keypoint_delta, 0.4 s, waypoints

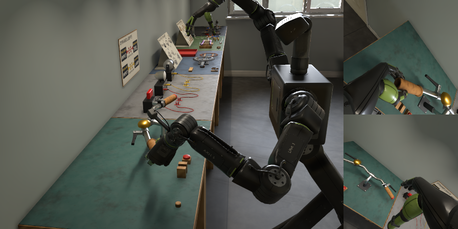R 126 248 1599, 0 100 0, -99 0 12, 96, tips 15 -12 123, 21 106 124, 4 106 125, -13 107 122, -28 104 102. L -79 562 1067, -13 40 91, 59 -70 40, 25, tips 15 -27 124, 24 -68 125, 6 -66 125, -10 -43 56, -22 -42 51. Base. Camera 765, -1 37 93, 100 4 0

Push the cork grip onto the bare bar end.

R500500500500500500500500500 L497516510491508494508488506t503471489i497516495m500513495r500500500l500500500 B500500500
